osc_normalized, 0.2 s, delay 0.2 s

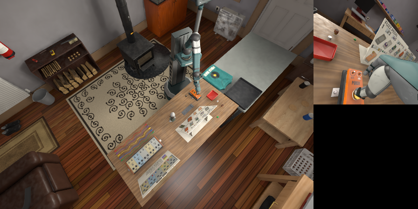R 548 -124 98, 5 -1 -100, 96 -28 5, 30, tips 15 12 124, 15 71 126, 6 44 74. Base. Camera 1134 -807 1551, -41 12 -90, 42 90 -7

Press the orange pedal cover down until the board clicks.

[0.006, 0.000, -0.034, 0.000, 0.000, 0.000, 0.48, 0.000, 0.000, 0.000, 0.000, -0.025, 0.000, 0.000, 0.000, 0.000, 0.000, 0.000, 0.000]
